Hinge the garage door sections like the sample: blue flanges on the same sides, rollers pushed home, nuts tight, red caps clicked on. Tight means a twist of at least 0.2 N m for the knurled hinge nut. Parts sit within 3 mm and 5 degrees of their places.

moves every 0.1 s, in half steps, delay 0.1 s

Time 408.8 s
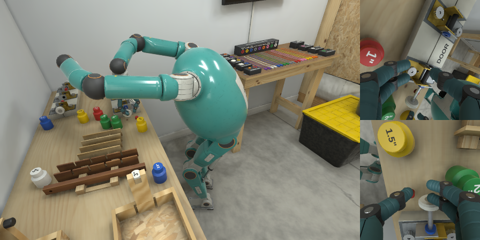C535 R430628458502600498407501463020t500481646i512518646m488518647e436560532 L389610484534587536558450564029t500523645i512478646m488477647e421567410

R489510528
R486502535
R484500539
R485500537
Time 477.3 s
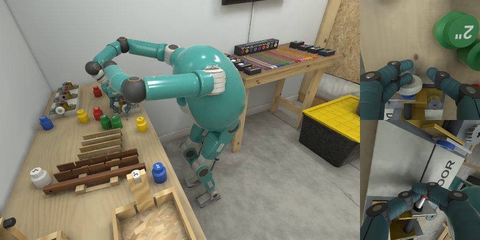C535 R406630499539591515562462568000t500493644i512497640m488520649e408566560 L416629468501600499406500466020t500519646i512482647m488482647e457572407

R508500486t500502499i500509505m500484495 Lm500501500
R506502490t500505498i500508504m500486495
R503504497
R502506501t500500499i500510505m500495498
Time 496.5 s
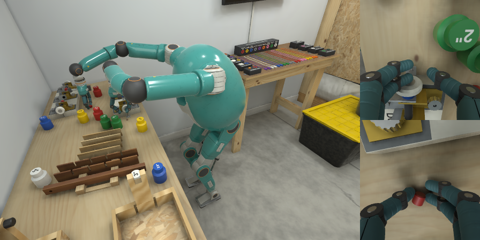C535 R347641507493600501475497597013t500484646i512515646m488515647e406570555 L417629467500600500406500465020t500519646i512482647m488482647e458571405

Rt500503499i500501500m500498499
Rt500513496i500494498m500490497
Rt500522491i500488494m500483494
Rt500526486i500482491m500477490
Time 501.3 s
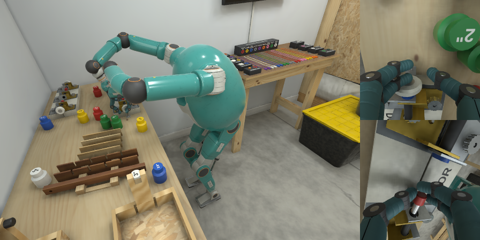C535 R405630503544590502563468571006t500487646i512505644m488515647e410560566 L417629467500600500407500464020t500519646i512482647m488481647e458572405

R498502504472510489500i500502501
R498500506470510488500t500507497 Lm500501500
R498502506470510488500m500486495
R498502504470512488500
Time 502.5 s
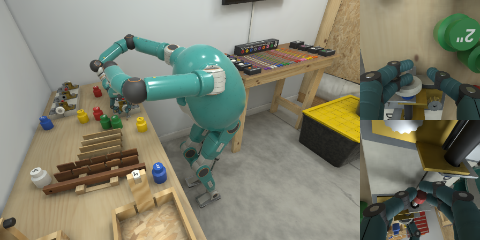C535 R405631503552580470568482571007t500487646i512507644m488516647e414566581 L417629467500600500407500464020t500519646i512482647m488482646e458572405

Lm500500501
hold
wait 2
R501500498506502500500
R503498499513504501500t500513495i500496498m500480492
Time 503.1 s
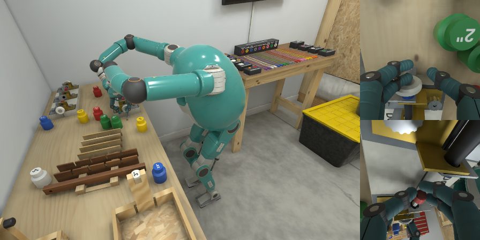C535 R405631503552581472569480569007t500487646i512507644m488516647e414566581 L417629467500600500407500464020t500519646i512482647m488482647e458572405

R503498499510504502500t500521489i500489495m500474488
Rt500524488i500488494m500472487
Rm500472486
Rt500521489i500496498 Lm500501499
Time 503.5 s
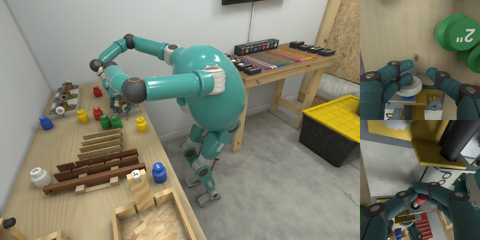C535 R405631503551582474570478568000t500489645i512498640m488516648e414565580 L417629467500600500407500464020t500519646i512482647m488482647e458572405

Rt500519491i500499500m500474488
Rt500517492m500475489
Rt500516492i500500501m500476489
Rt500515493i500501501m500477490
R502500496t500513494i500502501m500478490 L498500504
R503500493t500512495i500502501m500479491 L497500507
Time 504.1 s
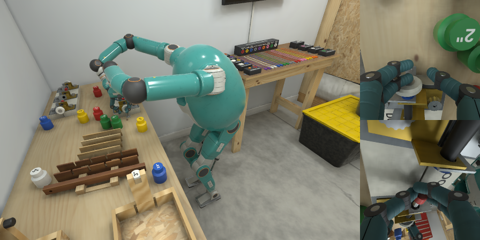C535 R405631503551582474570478568001t500489645i512499641m488516648e414565580 L417629468500600500407500464020t500519646i512482647m488482646e458572405

R504500491t500511495i500503501 L496500509
R505498487m500478491 L497500512m500500501
R506498485m500477490 L497500514
R507500488t500512495i500499500m500476490 L496500516
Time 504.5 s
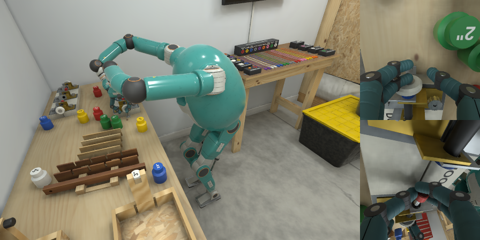C535 R405631502551582474570478568002t500490645i512501642m488516648e414565579 L417629468501600500406500465020t500519646i512482647m488482647e458572406

Rt500513494i500497498m500475488
Rt500515493i500496498m500473487 L496500516
R504498491
Rt500516493
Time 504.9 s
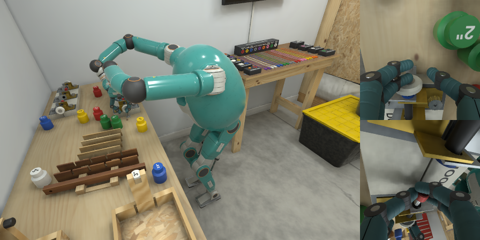C535 R405631501551582474570478568001t500490645i512501641m488516647e413565579 L417629468501600500406500465020t500519646i512482647m488482647e458572406

Rt500516492i500496498m500472487
R506498490 L495500517
R507498488t500516493 Lm500499500
R508498486e497494492 L494500519
R509498484t500520489m500477491e496494490
R510496480e496496490 L493500521
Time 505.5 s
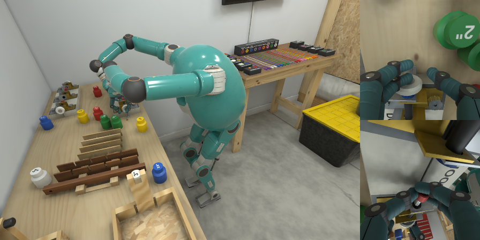C535 R406631501551582474570478567001t500490645i512501641m488516647e413565578 L416629468501600499406500466020t500519646i512482647m488481647e458571406

R510496480t500518490i500497499m500478491
R510496480
Rt500518490i500495498m500475490 Lm500501501
Rt500519489i500493497m500473489
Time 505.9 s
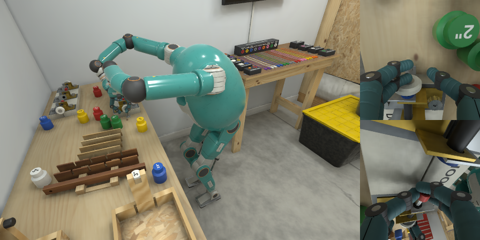C535 R406631501551582475570477567000t500493643i512502642m488519648e413565578 L416629468501600499406501466020t500519646i512482647m488481646e458571406

Rt500520488i500492497m500472488
Rt500519489 Lm500502500
Rt500518490i500496499
R508496492t500516491m500471488 L496500516
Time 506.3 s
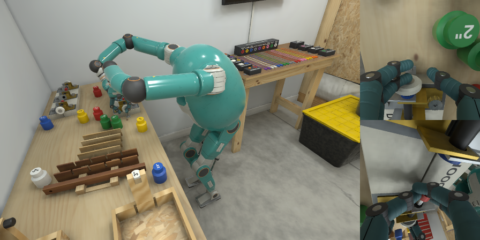C535 R406631500551582474570478568000t500495642i512496639m488520649e413565578 L416629468501600499406501466020t500519646i512482647m488481647e458571406

R506496496t500515492i500501501m500472489 L498500510
R504498502t500514492i500502501m500473489 L500500504m500502500
R502498505t500513493m500475490 L502500501
Rt500512494i500503502m500476491 L502500501
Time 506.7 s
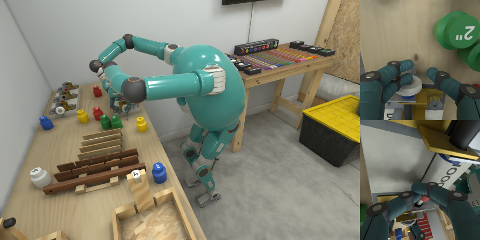C535 R406631501551582474570478568000t500494643i512497640m488520649e413565578 L417629468500600501406500465020t500519646i512482647m488482647e458572405

Rt500511494i500503502m500477491
Ri500504502
Rt500510495m500479492
Ri500505502
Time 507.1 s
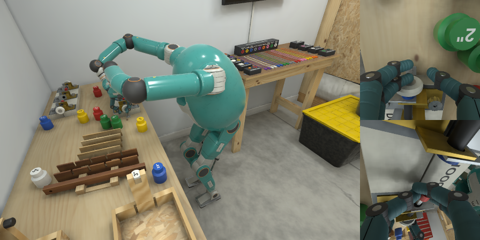C535 R406630501551582473570478568000t500494643i512498640m488520649e413565578 L417629467500600500406500465019t500519646i512482647m488483647e458572405

Rt500509496 L500498500m500499500
R500500504i500505503m500480493 L502498496
L503500493
L503502493
Rt500509495m500481493
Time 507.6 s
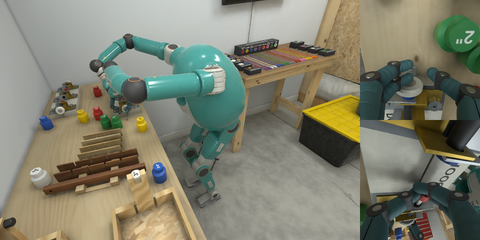C535 R406630501551582473570478568000t500493643i512498640m488519649e414565579 L417629466500600501407500464020t500519646i512482647m488482647e459571404

Rt500508496i500506503m500482494
Rt500507496m500483494
Ri500507503
R497500501
R496500500
R496500500t500510495i500505502m500481493
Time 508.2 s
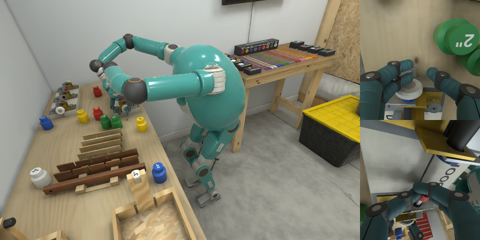C535 R406630501551582473570478568000t500493643i512498640m488519649e413565578 L417629466500600500407500464020t500519646i512482647m488482647e459572404

Rt500511494i500504502
Rm500480492
Ri500503502m500479492
Rt500508496i500502501m500485495 Lt500505500i500495500m500495500
Rt500502499i500501500m500496499 L502500496t500513500i500487500m500487500
Rt500499500m500501500 L504492491t500514500i500486500m500485500
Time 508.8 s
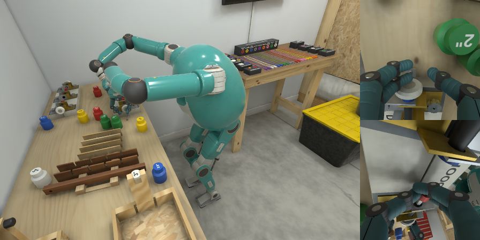C535 R405630501551582474570478568000t500493643i512498640m488520649e413565578 L418629466500600500407500464034t500526646i512475647m488476647e459571403

R499498502t500498500i500503501m500502500 L511462483t500511500
Rt500496500i500505501m500503499 L515440478
R500498500t500494500i500508502m500503499 L511456485
R500498500t500484502i500521505m500509498 L511484485
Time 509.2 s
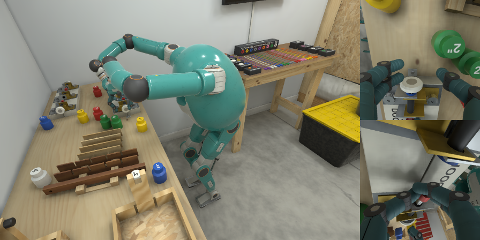C535 R405630501551582474570478568005t500490643i512500640m488523649e413565578 L420621462500600500407500464049t500534646i512468647m488467647e462567400

R498492499t500478502i500529506m500514498 L531482452
R500480500t500481502i500529505m500509498 L555470414
R506452500t500487501i500519503 L569466394
R516428504 L572468393
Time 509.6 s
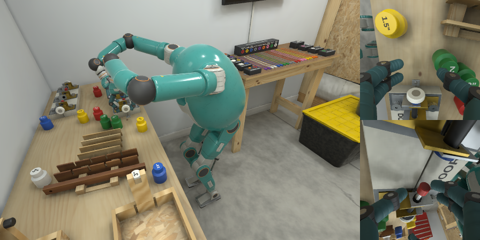C535 R406623501551582473570478568047t500468645i512531646m488534647e414563579 L432614444500600501407500464050t500534646i512468647m488467647e473565385

R534414518 L571470395
R551408528 L569472394
R562406532m500499500e540462545 L569470394
R567408532 L569470396e615484448
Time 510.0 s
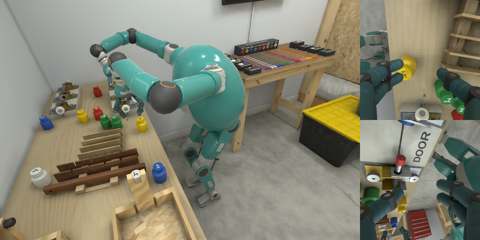C535 R415606506551582473571479567050t500466645i512533646m488534647e421556587 L445609424499600501407500464050t500534646i512468647m488467647e495563369

R568408534 L569470396
R566412534 L563472405
R564416533 L555478419
R559420531 L541482437
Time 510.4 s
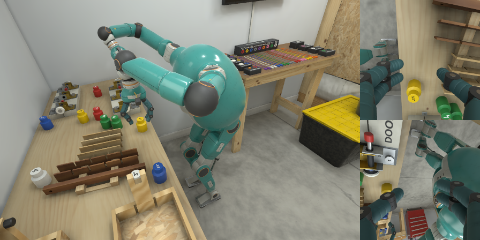C535 R431584514550582473571479567049t500466645i512533646m488533647e430551596 L459602402500600501407500464050t500534646i512468647m488467647e519560361

R548432524 L523490466
R535448519 L506498490
R520472510
hold
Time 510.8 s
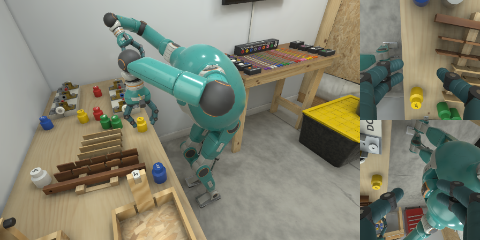C535 R438575517551582473571478567049t500466645i512533646m488533647e433550599 L461602399500600501407500464050t500534646i512468647m488467647e524560361

hold
hold
hold
R482524492498502499500t500505500i500495500m500495500
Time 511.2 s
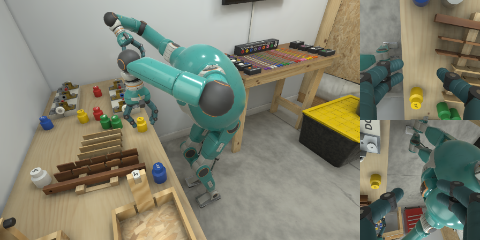C535 R437575517551582473570478568049t500466645i512533646m488533647e433550599 L461602399500600501407500464050t500534646i512468647m488467647e523560361

R461550484m500490500
R446572478499502497500t500505500m500495500
R439580475499504497500t500505500i500495500m500495500
R437584474499504497500t500505500i500495500m500497500e473512476
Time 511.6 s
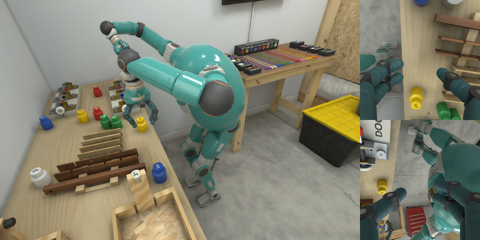C535 R427589513552581472571477566038t500472645i512528646m488526647e429553596 L461602399500600501407500464050t500534646i512468647m488467647e523560361

R437586474499504497500
R436586472498504499500t500506498i500496499m500495499
R438584472498504499500t500501500i500498500m500499500
R441582476498504499500t500509498i500494499m500494499
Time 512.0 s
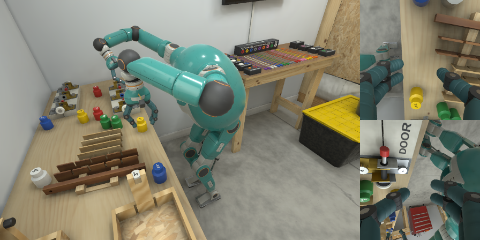C535 R414607507553579469572477565028t500477645i512523646m488522646e421557589 L461602399500600500407500464050t500534646i512468647m488467647e523560361

R448576479498504499500t500499501i500500501m500501501
R465568486498504499500t500498501e478520474
R480558492
R493534497
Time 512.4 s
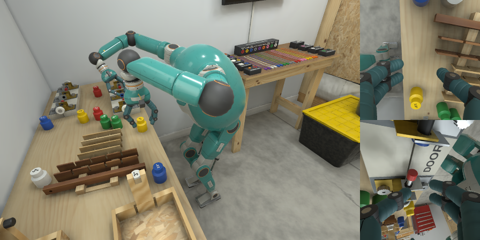C535 R406622504553578468573476564028t500477645i512522647m488522647e416562583 L461602399500600500407500464050t500534646i512468647m488467647e523560361

Rm500501500
hold
R500498500
hold
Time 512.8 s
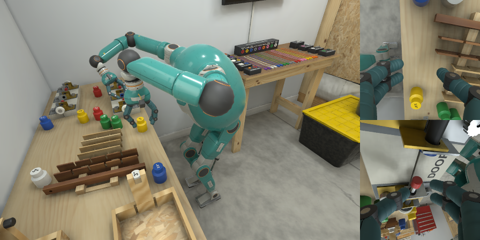C535 R405624503553578467574477564030t500476646i512523647m488523647e416563583 L461602399500600501407500464050t500534646i512468647m488467647e523560361

hold
R500508500
R503516499500502500500
R503520499
R500520500
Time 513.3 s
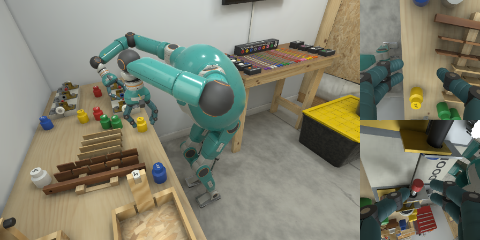C535 R406627503553578467574477563030t500476646i512523647m488523647e416564583 L461602399500600501407500464050t500534646i512468647m488467647e523560361

R500518500
R500516500
R500516500
R500514500
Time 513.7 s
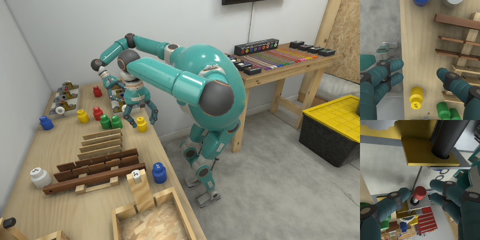C535 R406630503553578467574477563030t500476646i512523647m488523647e415565583 L461602399500600501407500464050t500534646i512468647m488467647e523560361

R500508500
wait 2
Rt500505500i500495500m500495500
Rm500494500
Rt500505500i500494500
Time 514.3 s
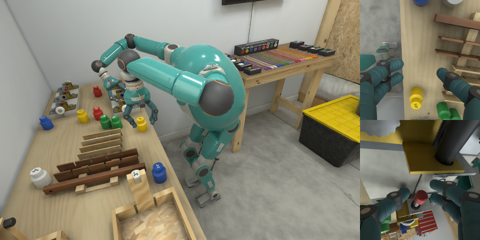C535 R406631503553578467574477563026t500478646i512521647m488521647e415566582 L461602399500600501407500464050t500534646i512468647m488467647e523560361

Rt500505500i500494500m500494500
Rt500505500i500494500m500494500
Rt500505500i500494500m500494500
Rt500503500i500495500m500498500
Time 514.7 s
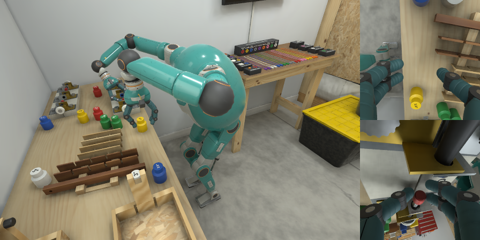C535 R406631503553578467574477563013t500484646i512513647m488515648e415566582 L461602399500600501407500464050t500534646i512468647m488467647e523560361

Rt500503498i500498499m500496498
Rt500506497i500497498m500494497
Rm500493497
Rt500507498i500497499m500492498
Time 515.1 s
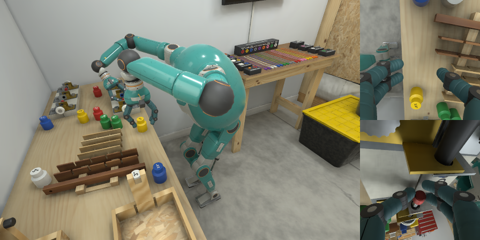C535 R406631503553578467574477563010t500485645i512510645m488515647e415566582 L461602399500600501407500464050t500534646i512468647m488467647e523560361

hold
hold
Rt500505498m500491497
hold
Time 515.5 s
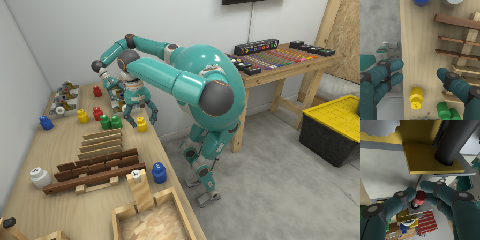C535 R406631503553578467574477563008t500486645i512508645m488516648e415566582 L461602399500600501407500464050t500534646i512468647m488467647e523560361

hold
R498500499
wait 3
Rt500503499m500496498
Rt500501500m500499500
Rt500498500i500502500m500502500
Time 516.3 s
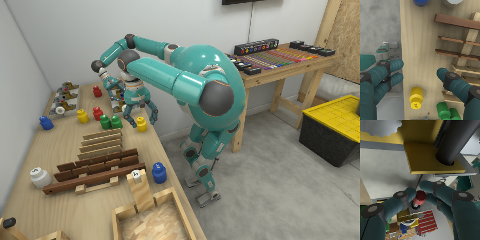C535 R406631503553578467574477563009t500486645i512508645m488516648e415566582 L461602399500600501407500464050t500534646i512468647m488467647e523560361

Rt500497500i500503500m500503500
Rt500496500i500505500m500504500
Rt500492500i500511501m500507500
Rt500485500i500519501m500513499
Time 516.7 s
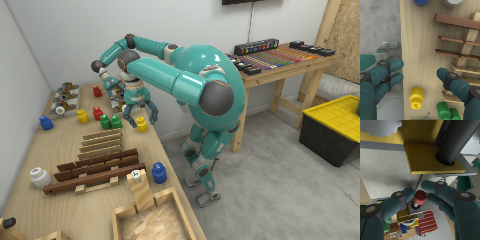C535 R406631503553578467574477563018t500481645i512512645m488520648e415566582 L461602399500600501407500464050t500534646i512468647m488467647e523560361

Rt500485500i500520501m500513499
Rt500489500
Rt500492500
Rt500493500
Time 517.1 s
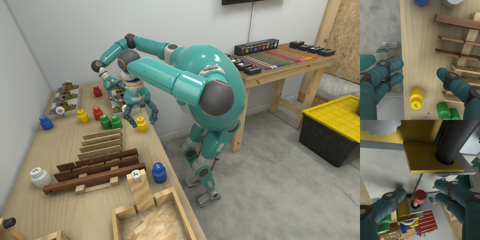C535 R406631503553578467574477563046t500469645i512531646m488532647e415566582 L461602399500600501407500464050t500534646i512468647m488467647e523560361

Ri500502500
Rt500494501
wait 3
R498498499
R498492499
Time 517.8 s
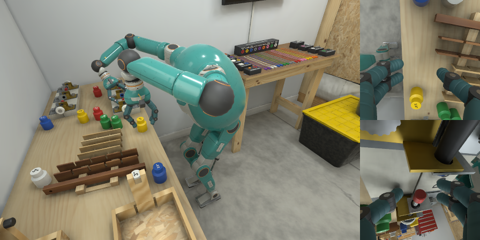C535 R406631503552578467574477563050t500465645i512533646m488533647e415565582 L461602399500600501407500464050t500534646i512468647m488467647e523560361

R502472501
R507444503t500502500
R522420509t500503500
R541408517
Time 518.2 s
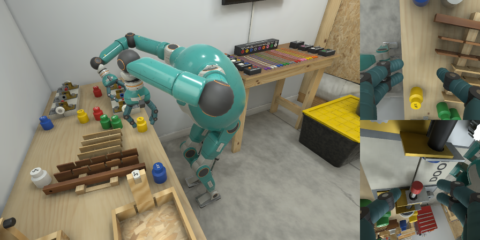C535 R407622504552578467574477563053t500463646i512533646m488533647e418562585 L461602399500600501407500464050t500534646i512468647m488467647e523560361

R557406524e538462539
R564406528
R566406529
R566408529
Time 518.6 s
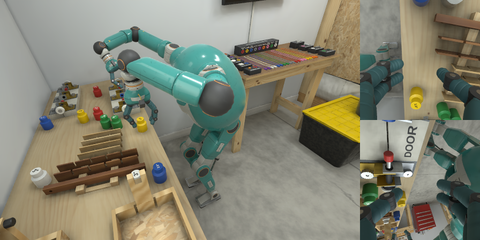C535 R419602509552579467575477563051t500465646i512533646m488533647e427555594 L461602399500600501407500464050t500534646i512468647m488467647e523560361

R563412526
R561416525
R555424525
R545434521
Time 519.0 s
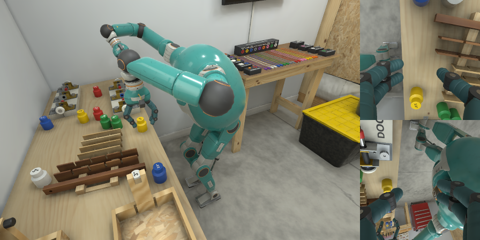C535 R434581515552579467575477562051t500465646i512533646m488533647e434552601 L461602399500600501407500464050t500534646i512468647m488467647e523560361

R531456513
R514480503
hold
hold
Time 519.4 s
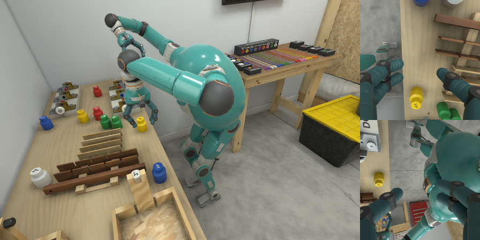C535 R438575517552579467574477563051t500465646i512533646m488533647e435552602 L461602399500600501407500464050t500534646i512468647m488467647e523560361

hold
R487514488490478513500t500509500i500492501m500491500
R478528476480454528500t500502499i500499500m500498499
R472536469476446533500t500506498i500496499m500495499e476494473
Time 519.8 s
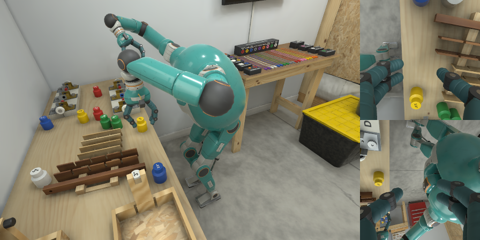C535 R436577515551580469568485572044t500469646i512530647m488530647e432551599 L461602399500600500407500464050t500534646i512468647m488467647e523560361

R471536471476444533500t500506500i500495500m500495500e477494471
R471532471478444532500t500504500i500495500m500496500e476494469
R473532472479442530500t500503501m500496501
R474534470481442531500t500503500i500496500m500496500
